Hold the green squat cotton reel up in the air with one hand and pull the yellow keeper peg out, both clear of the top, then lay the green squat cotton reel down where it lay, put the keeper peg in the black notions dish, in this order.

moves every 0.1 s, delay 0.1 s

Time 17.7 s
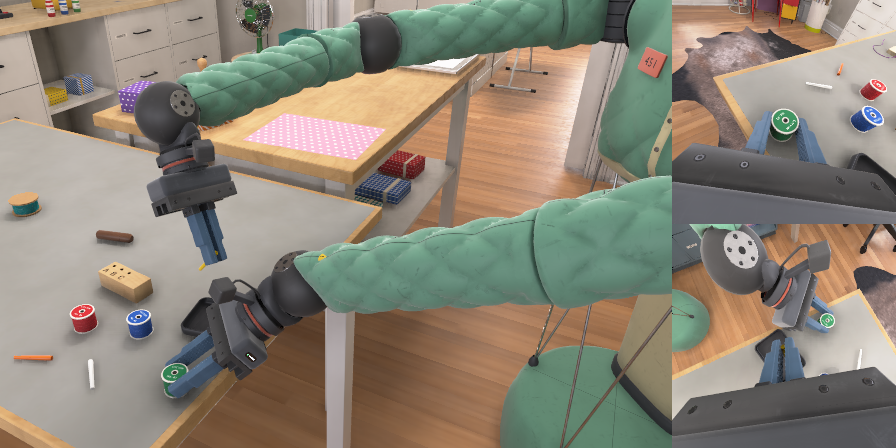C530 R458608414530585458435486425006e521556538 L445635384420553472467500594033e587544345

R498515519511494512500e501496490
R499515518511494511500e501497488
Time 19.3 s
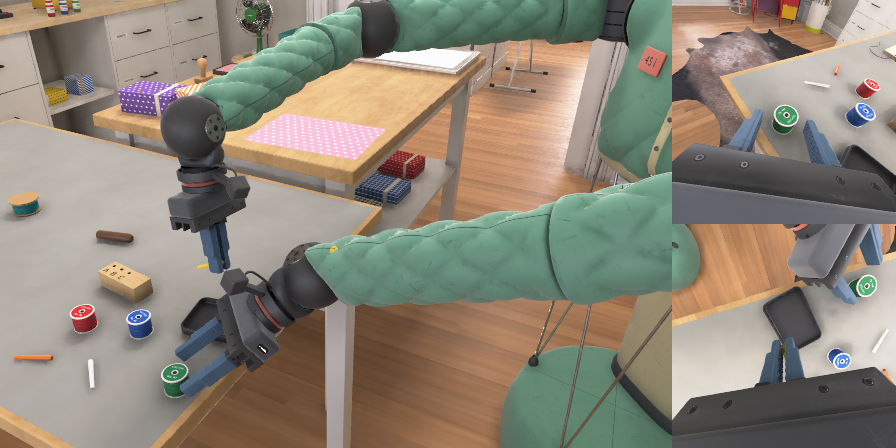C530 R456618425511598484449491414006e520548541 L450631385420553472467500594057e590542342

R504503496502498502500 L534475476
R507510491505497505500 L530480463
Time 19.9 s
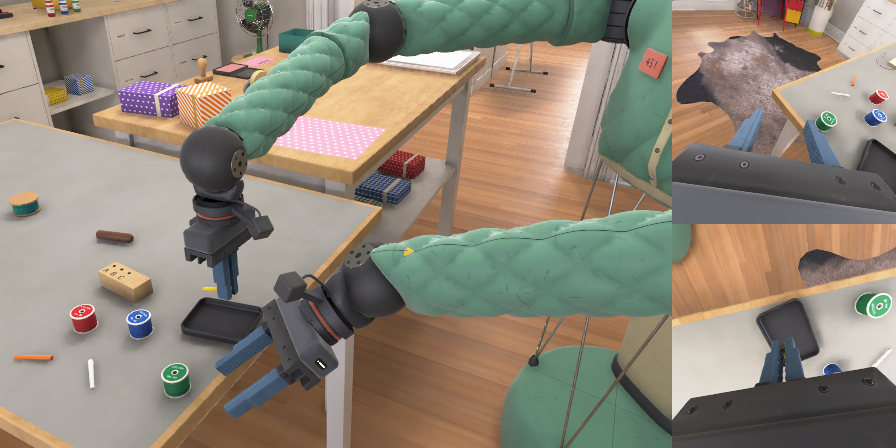C530 R460627418499600498457497410006e521548531 L469619363420553472467500594057e612534326

R505521494504497505500e508514471 L513490479
R503518499 L510494486
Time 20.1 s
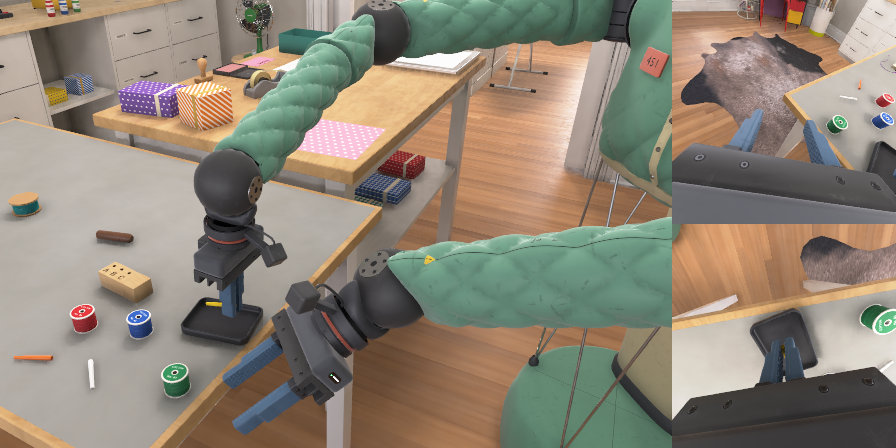C530 R461632415493600503460500408006e523548526 L472617357420553472467500594057e618532322

R500509502500500501500 L505496492
R501504500 L503496495
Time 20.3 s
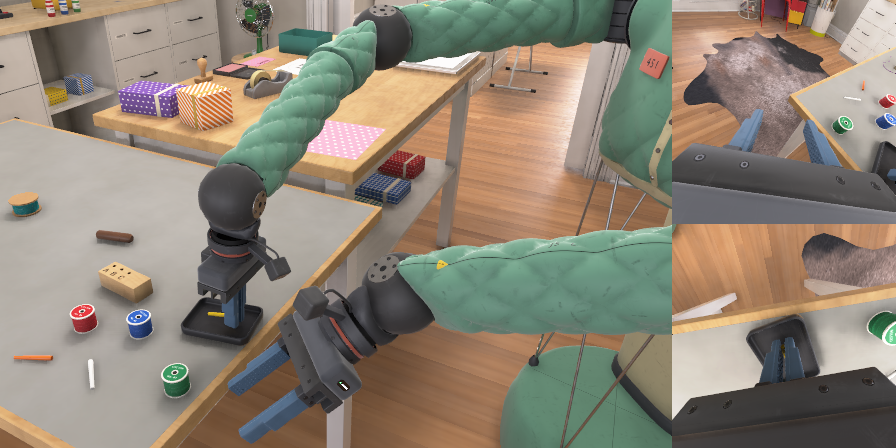C530 R461636415492600503460500408006e523550524 L474616355420553472467500594057e621532321

R502500500
R502499501500500500516
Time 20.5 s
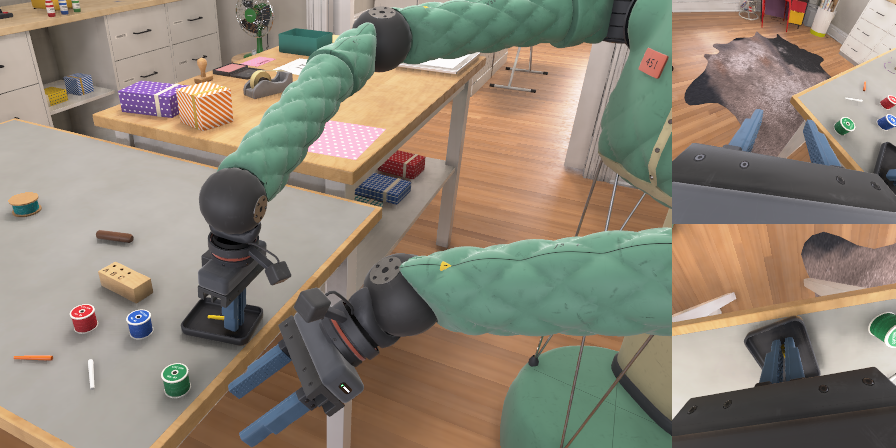C530 R461637415492600503460500408006e523551523 L474616353420553472467500594057e623532320

L501498501
L501498501
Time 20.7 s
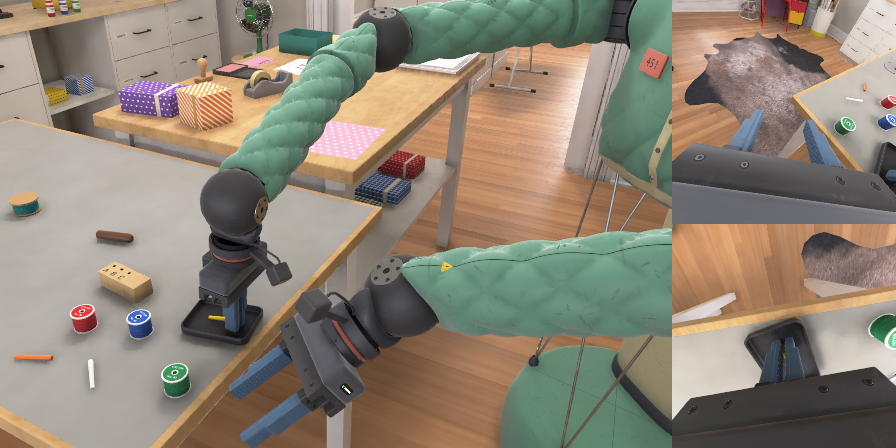C530 R462637415492600503460500408006e523551523 L474616353420553472467500594057e623532320

R501498501
hold
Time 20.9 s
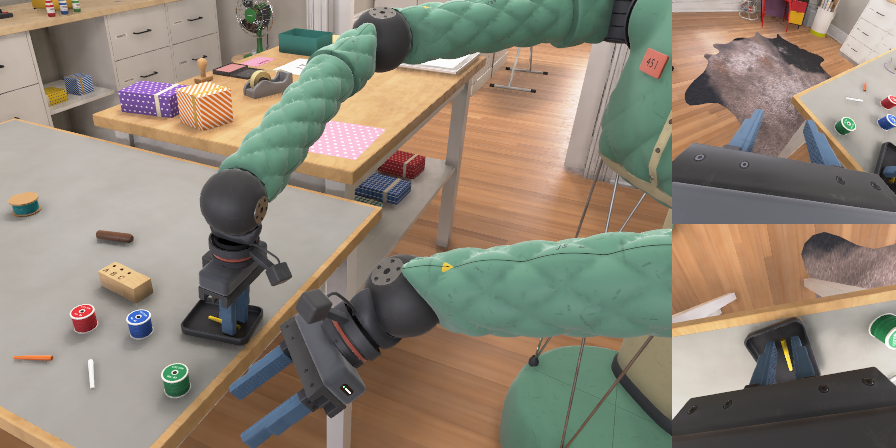C530 R461637415492600503460500408022e523551523 L474616353420553472467500594057e623532320

hold
hold
R501487501
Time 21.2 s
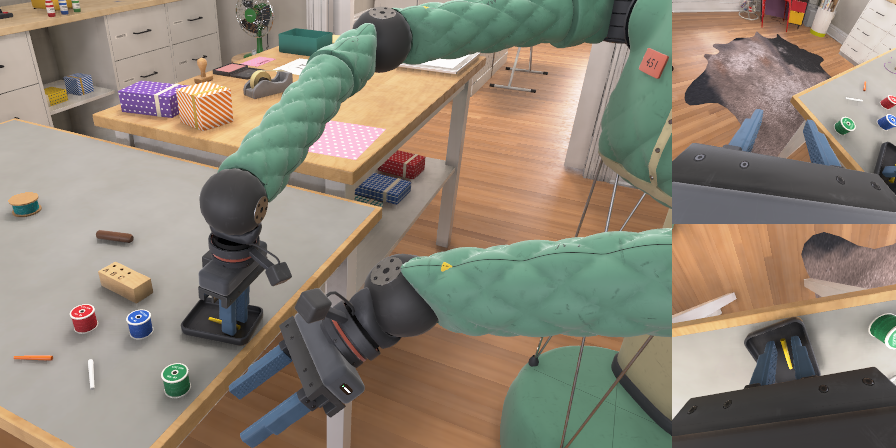C530 R461637415492600503460500408022e523551523 L474616353420553472467500594057e623532320

R502474501
R502461501
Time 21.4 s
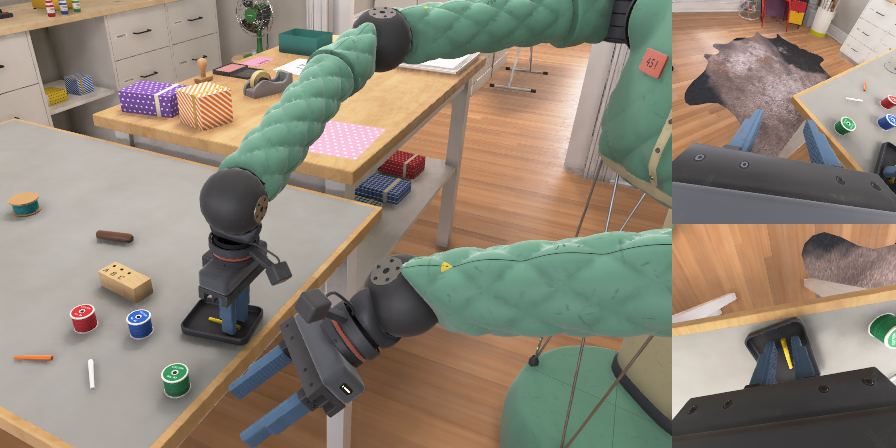C530 R462636415492600503460500408022e523550524 L474616353420553472467500594057e623532320

R502454502e501482492
R501454502e501481492
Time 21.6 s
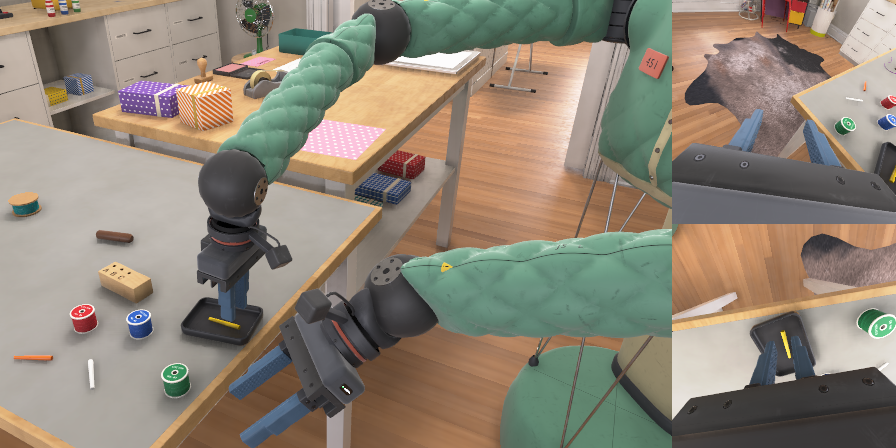C530 R462628415492600503460500408022e523546525 L474616353420553472467500594057e623532320

R501460501e503486491
R502471500
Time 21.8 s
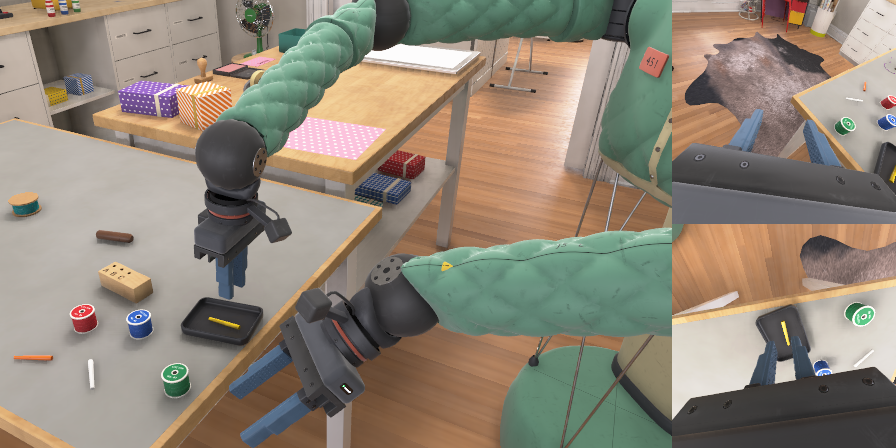C530 R462618415492600503460500408022e522540526 L474615353420553472467500594057e623531320

R502480501
R501487501
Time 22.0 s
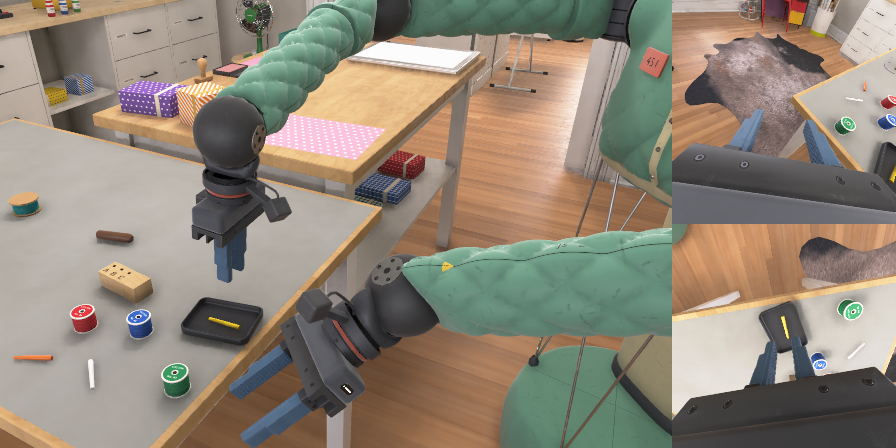C530 R462612415492600503460500408022e522537526 L474616353420553472467500594057e623532320

R501492501
hold
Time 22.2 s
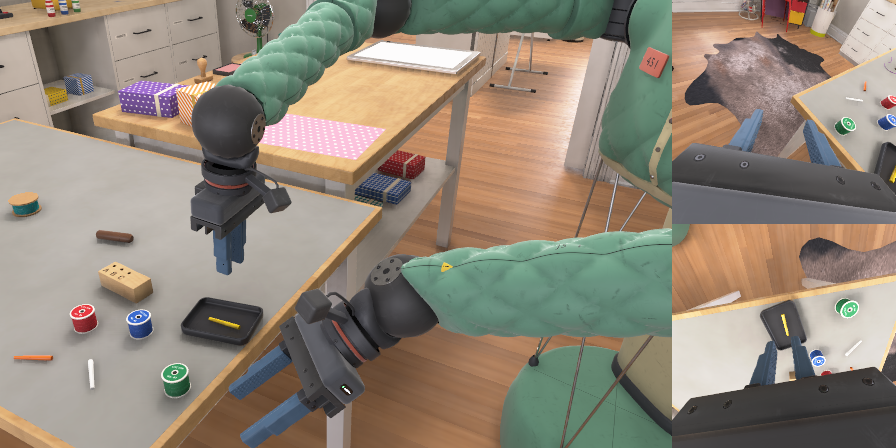C530 R462609415492600503460500408022e522535527 L474616353420553472467500594057e623532320

hold
hold
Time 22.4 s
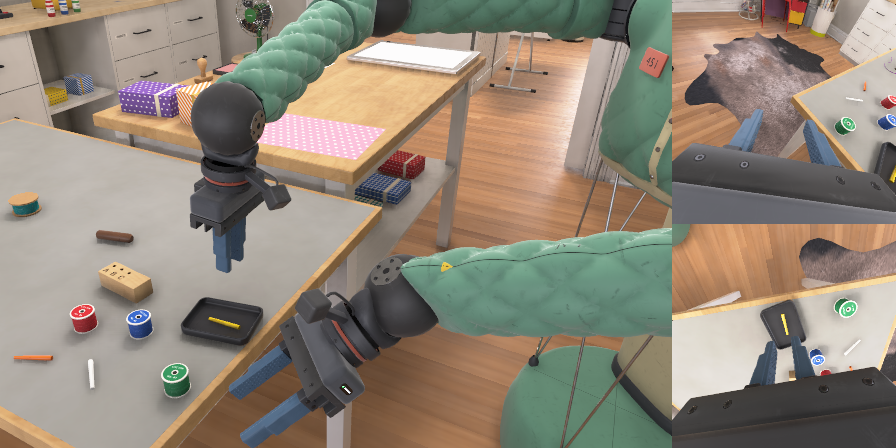C530 R462608414492600503460500408022e522535527 L474616353420553472467500594057e623532320

hold
hold
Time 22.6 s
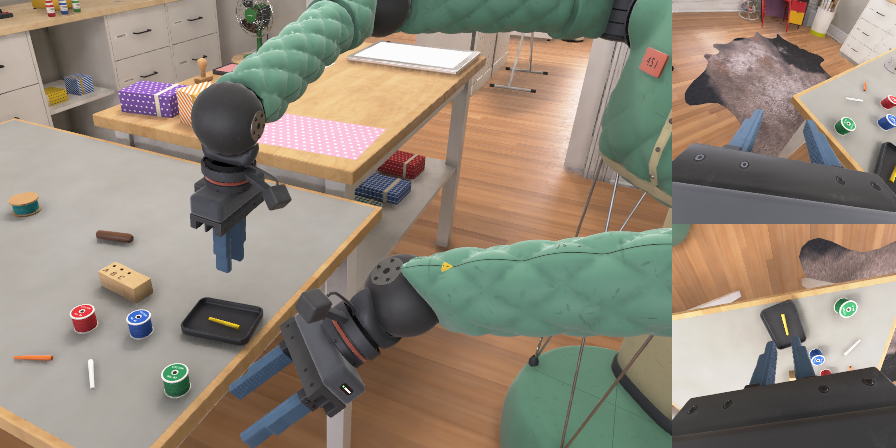C530 R462608415492600503460500408022e522535527 L474616353420553472467500594057e623532320

hold
hold
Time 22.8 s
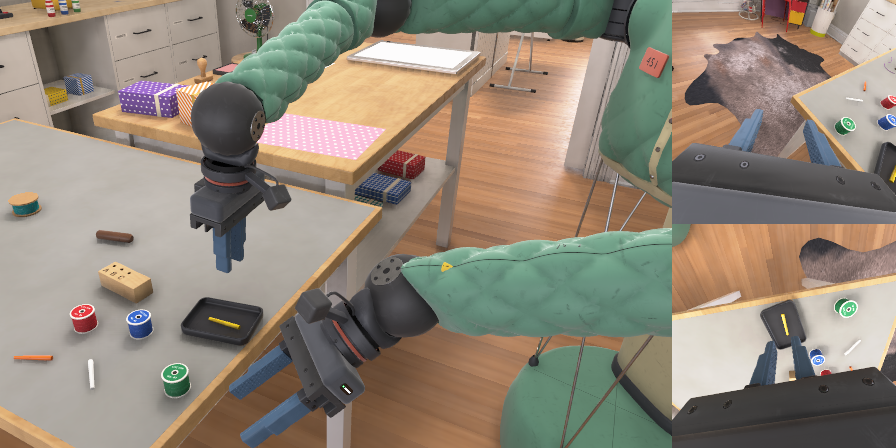C530 R462608415492600503460500408022e522535527 L474616353420553472467500594057e623532320

hold
hold
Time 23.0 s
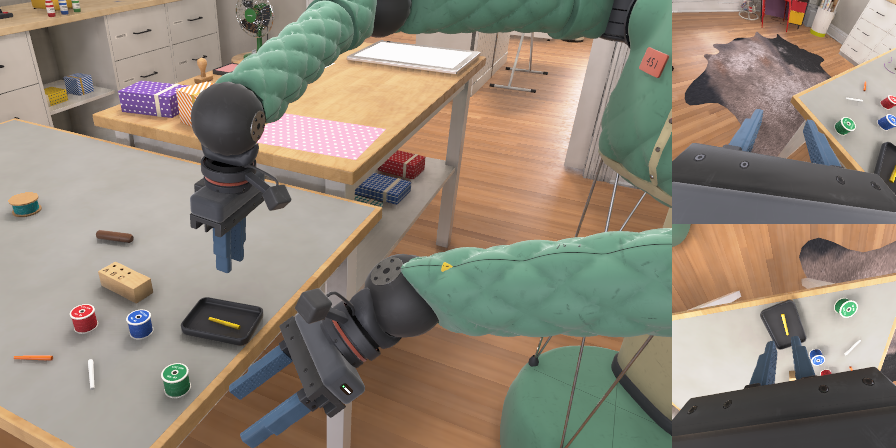C530 R462608415492600503460500408022e522535527 L474616353420553472467500594057e623532320

done
